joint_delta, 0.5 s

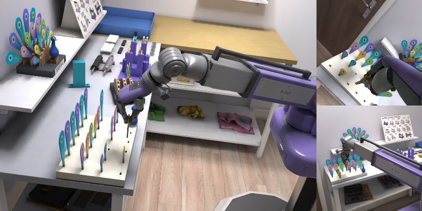R joints -25 105 137 -16 -72 17, 703 255 121, 0 -11 -99, 99 11 -1, 0, tips 15 41 121, 24 53 121, 6 52 123, -8 28 66, -17 30 58. Torso joints 493. Base. Camera 611 1123 698, 1 -86 -51, -99 -7 11

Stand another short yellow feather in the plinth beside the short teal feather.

R615562495616471305500t501514494i499495498m499493497r499501497l500501499 B500500500
